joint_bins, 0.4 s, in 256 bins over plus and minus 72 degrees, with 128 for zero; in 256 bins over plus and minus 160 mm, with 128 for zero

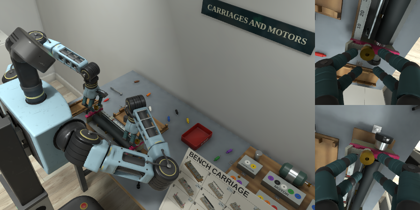R joints 54 50 -61 129 -104 100 55, 354 -142 113, -3 8 -100, -96 -29 0, 33, tips 19 -25 131, 19 25 131, -19 18 129, -19 -18 130. L joints 102 53 -110 129 -91 82 -87, 354 175 112, -3 8 -100, -95 -30 0, 33, tips 19 25 130, 19 -24 131, -19 -17 129, -19 18 129. Torso joints 702. Base. Camera -158 -775 1039, 54 52 -66, 71 -71 3

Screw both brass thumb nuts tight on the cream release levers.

134 129 122 128 133 132 42 75 128 128 128 128 128 128 128 129 128 128 127 128 127 129 129 128 134 124 214 72 128 128 129 128 128 128 128 127 129 128 130 129 128 128 128 128
